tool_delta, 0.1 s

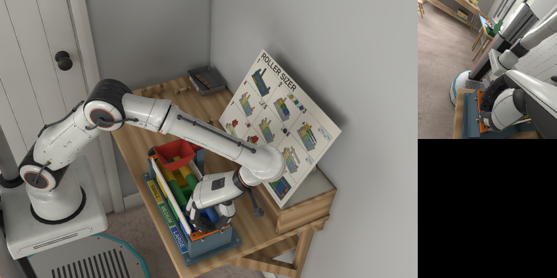R 26 1112 762, 0 100 1, -100 0 10, 26, tips 20 43 176, 34 91 178, 9 91 177, -14 59 80, -31 60 72. Base. Camera 1232, 1 71 71, 100 -2 0

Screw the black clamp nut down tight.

R500501500499501444508t500496500i500504500m500504500r500499506l501497506
